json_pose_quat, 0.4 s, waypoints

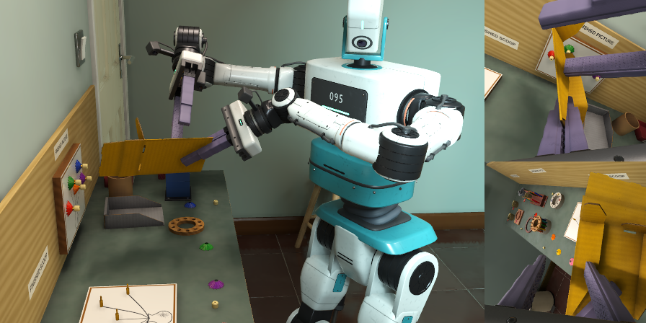R 569 -25 326, 42 64 -64, -7 -68 -73, 61. L 539 -55 245, 70 -51 -50, -20 -82 54, 2. Base. Camera 1097 1022 657, -52 -79 -33, -84 54 2
{"right": {"position": [0.569, -0.025, 0.326], "rotation": [0.382, -0.897, 0.120, -0.185], "gripper": 0.061}, "left": {"position": [0.539, -0.055, 0.245], "rotation": [0.302, 0.867, 0.022, 0.396], "gripper": 0.002}, "base": [0.000, 0.000, 0.000]}

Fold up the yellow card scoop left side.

{"right": {"position": [0.567, -0.026, 0.328], "rotation": [0.386, -0.896, 0.120, -0.182]}, "left": {"position": [0.537, -0.060, 0.251], "rotation": [0.305, 0.863, 0.009, 0.404], "gripper": 0.000}}
